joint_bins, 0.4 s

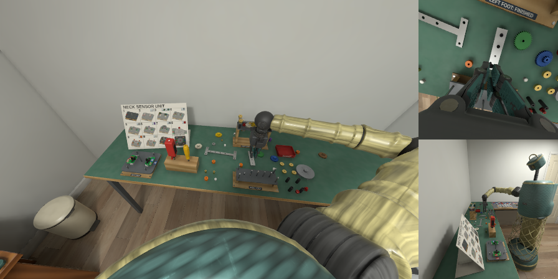R joints 147 91 23 127 -97 -83 -112, 499 -486 107, -1 1 -100, -52 -85 0, 8. Torso joints 673. Base. Head -24 44. Camera 124 -37 725, 66 -30 -69, -41 -91 0

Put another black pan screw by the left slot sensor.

109 74 136 146 146 165 174 0 127 128 128 128 128 128
